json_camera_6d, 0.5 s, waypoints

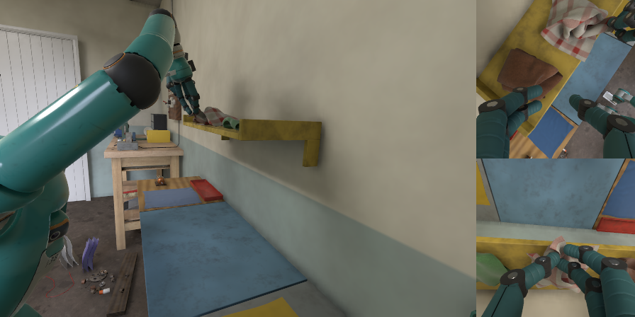R -132 -151 705, 29 86 42, -57 -20 80, 0, tips 0 -3 145, 12 19 146, -12 8 149. L -198 -237 869, 39 92 8, -54 30 -79, 36, tips 0 27 145, 12 -26 147, -12 -26 147. Base. Camera 427, 4 -98 -18
{"right": {"position": [-0.132, -0.151, 0.705], "rotation": [-0.771, 0.468, -0.431, -0.567, -0.199, 0.799], "gripper": 0.000, "thumb": [0.000, -0.003, 0.145], "index": [0.012, 0.019, 0.146], "middle": [-0.012, 0.008, 0.149]}, "left": {"position": [-0.198, -0.237, 0.869], "rotation": [0.745, -0.263, -0.613, -0.542, 0.298, -0.786], "gripper": 0.036, "thumb": [0.000, 0.027, 0.145], "index": [0.012, -0.026, 0.147], "middle": [-0.012, -0.026, 0.147]}, "base": [0.000, 0.000, 0.000]}

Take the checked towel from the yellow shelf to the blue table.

{"right": {"position": [-0.144, -0.146, 0.696], "rotation": [-0.771, 0.468, -0.431, -0.567, -0.199, 0.799], "gripper": 0.000, "thumb": [0.000, 0.003, 0.143], "index": [0.012, 0.019, 0.146], "middle": [-0.012, -0.004, 0.145]}, "left": {"position": [-0.219, -0.191, 0.828], "rotation": [0.490, -0.181, -0.853, -0.543, 0.701, -0.461], "gripper": 0.036, "thumb": [0.000, 0.027, 0.145], "index": [0.012, -0.026, 0.147], "middle": [-0.012, -0.026, 0.147]}, "base": [0.000, 0.000, 0.000]}
